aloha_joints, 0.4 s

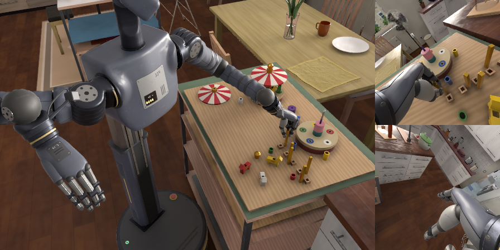R joints 67 124 -35 132 112 -71 20, 304 -408 1329, 0 0 -100, 100 0 0, 96, tips 15 -12 123, 21 106 124, 4 106 125, -13 107 122, -28 104 102. L joints -8 47 -5 113 13 -75 78, 460 429 944, 14 -10 -99, -62 -79 -1, 0, tips 15 -34 125, 17 -55 126, 6 -44 71, -10 -40 63, -21 -39 57. Torso joints 845. Base. Camera 796 -569 1903, -51 54 -67, 76 65 -5
[-0.131, 0.827, -0.080, 1.969, 0.221, -1.315, 1.357, 0.00, 0.015, -0.034, 0.125, 0.017, -0.055, 0.126, 0.006, -0.044, 0.071, -0.010, -0.040, 0.063, -0.021, -0.039, 0.057, 1.175, 2.158, -0.616, 2.306, 1.953, -1.242, 0.346, 1.00, 0.015, -0.012, 0.123, 0.021, 0.106, 0.124, 0.004, 0.106, 0.125, -0.013, 0.107, 0.122, -0.028, 0.104, 0.102, 0.845, 0.000, 0.000, 0.000]

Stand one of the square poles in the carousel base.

[-0.121, 0.839, -0.067, 1.991, 0.242, -1.345, 1.349, 0.00, 0.016, -0.040, 0.123, 0.018, -0.050, 0.124, 0.006, -0.044, 0.066, -0.010, -0.041, 0.059, -0.021, -0.041, 0.053, 1.175, 2.158, -0.616, 2.306, 1.953, -1.242, 0.345, 1.00, 0.015, -0.012, 0.123, 0.021, 0.106, 0.124, 0.004, 0.106, 0.125, -0.013, 0.107, 0.122, -0.028, 0.104, 0.102, 0.845, 0.000, 0.000, 0.000]
